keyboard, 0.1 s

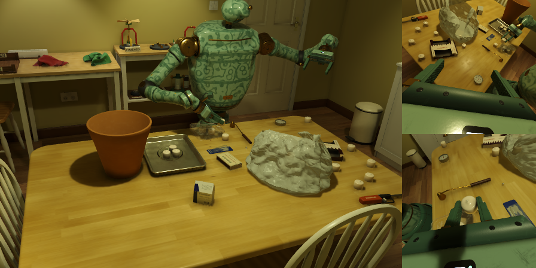R 127 712 1648, 81 56 17, 20 -1 -98, 34. L 630 490 1858, -46 58 -67, -83 -1 56, 110. Base. Camera 810, 2 43 90, 100 -4 0

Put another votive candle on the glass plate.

R> a20 r2 s13 e3 x10
